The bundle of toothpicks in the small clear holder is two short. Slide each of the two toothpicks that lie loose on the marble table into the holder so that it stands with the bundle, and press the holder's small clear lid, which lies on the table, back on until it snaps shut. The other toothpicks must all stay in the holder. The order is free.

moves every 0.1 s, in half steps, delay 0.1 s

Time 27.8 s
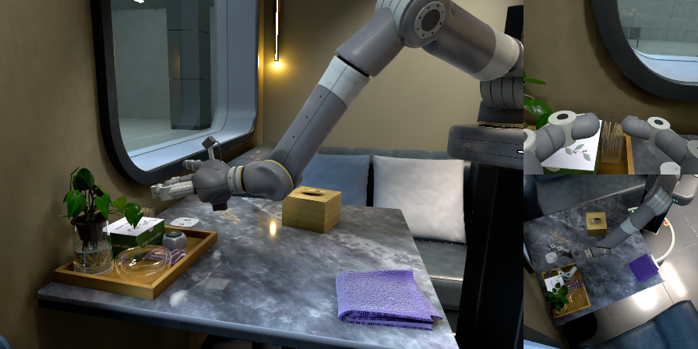C513 R447555459405519525525500597034t500471658i530625657m500528660r470625657e569462427

R571490404493502466500
R571498394493502460500t500497500
R567502394491502460500
R555506412493502464500
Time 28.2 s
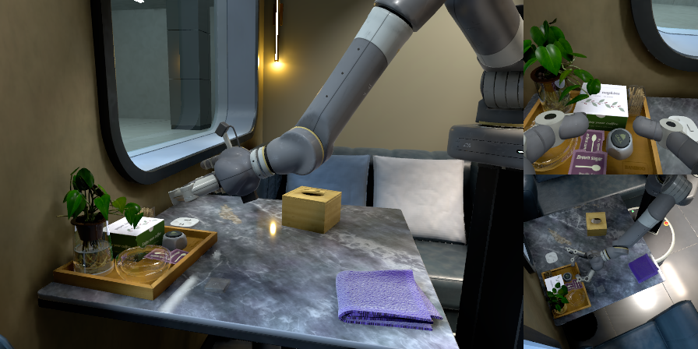C513 R463554438414544524526499596047t500464658i530625657m500534660r470624657e583445421

R542512433495502470500
R534514441493502474500
R530522447493500474500e506486508
R527532451495500472500e475484545
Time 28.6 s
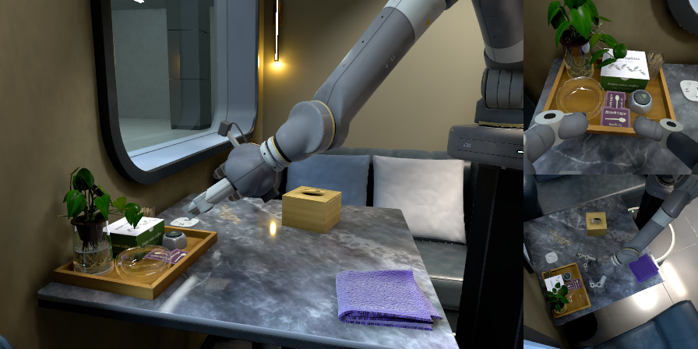C513 R472558425425562523527497596047t500464658i530625657m500534660r470624657e589442417

R523538459495500470500
R525546457495500466500
R529554451493500462500
R527554455493500464500
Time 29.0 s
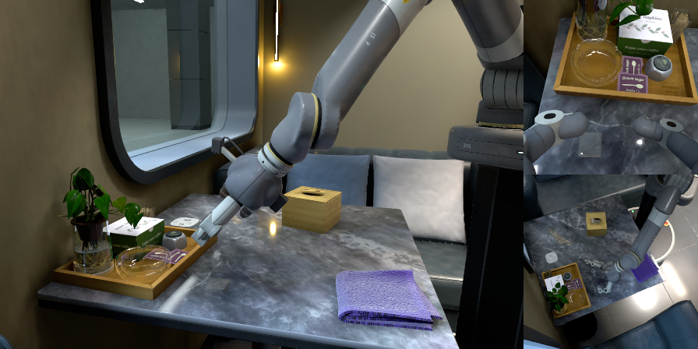C513 R478568415442579521526494596047t500464658i530625657m500534660r470624657e579442430

R519540469495500474500e453524549
R511522482498500484500
R504508494
hold
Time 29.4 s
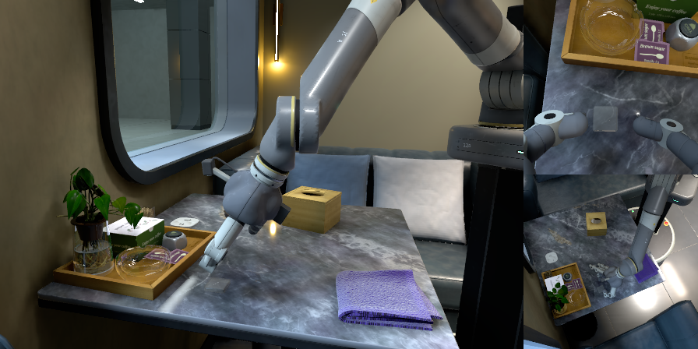C513 R481574410453586520526492596047t500464658i530625657m500534660r470624657e573446436

hold
hold
hold
R500512500500498500500
